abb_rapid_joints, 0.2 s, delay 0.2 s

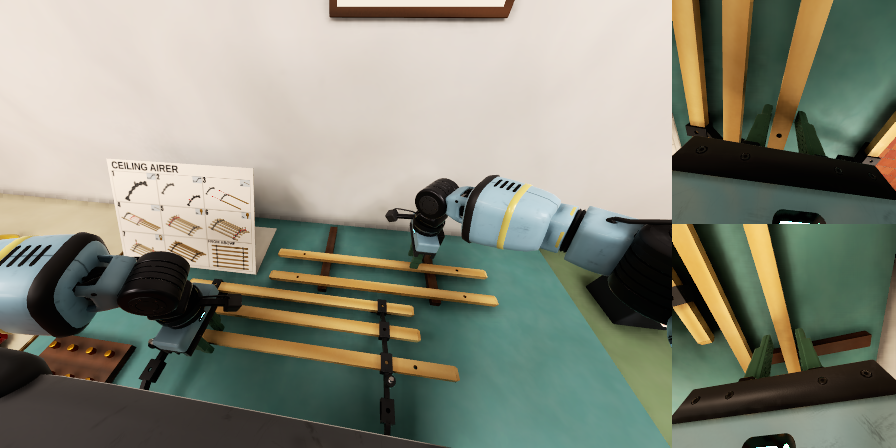R joints 107 23 -103 73 91 -75 -40, 580 -149 62, 0 1 -100, 100 0 0, 32. L joints 117 71 -120 139 72 -72 -19, 308 292 66, -1 -1 -100, -100 -1 1, 33. Torso joints 446. Base. Head 8 44. Camera 172 11 563, 71 10 -69, 14 -99 0
T_ROB_R: MoveAbsJ [107.4,23.4,-102.6,72.8,90.6,-74.8,-40.1], vmax, fine, tool0;
T_ROB_R: g_MoveTo 32.1;
T_ROB_L: MoveAbsJ [116.9,70.5,-120.5,138.5,71.8,-71.6,-18.8], vmax, fine, tool0;
T_ROB_L: g_MoveTo 33.1;
Set_torso [445.9];
Set_base [0.0,0.0,0.0];
Set_head [8.0,44.0];

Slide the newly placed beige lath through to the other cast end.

T_ROB_R: MoveAbsJ [107.3,23.4,-102.7,72.7,90.6,-74.7,-40.2], vmax, fine, tool0;
T_ROB_L: MoveAbsJ [117.4,69.8,-121.0,138.5,71.9,-71.3,-18.2], vmax, fine, tool0;
Set_head [8.2,43.9];
